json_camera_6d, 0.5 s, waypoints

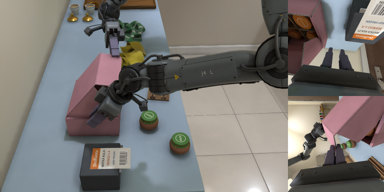R -103 -145 1036, 17 86 -48, -16 51 85, 9. L -151 69 868, -62 56 55, -9 64 -76, 24. Base. Camera 754, 1 -77 -63
{"right": {"position": [-0.103, -0.145, 1.036], "rotation": [-0.973, 0.067, -0.219, -0.156, 0.506, 0.848], "gripper": 0.009}, "left": {"position": [-0.151, 0.069, 0.868], "rotation": [0.781, 0.522, 0.344, -0.091, 0.640, -0.763], "gripper": 0.024}, "base": [0.000, 0.000, 0.000]}

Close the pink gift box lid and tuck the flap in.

{"right": {"position": [-0.128, -0.165, 1.019], "rotation": [-0.975, 0.187, -0.120, -0.008, 0.512, 0.859], "gripper": 0.009}, "left": {"position": [-0.087, 0.046, 0.894], "rotation": [0.444, 0.673, 0.591, -0.013, 0.665, -0.747], "gripper": 0.024}, "base": [0.000, 0.000, 0.000]}
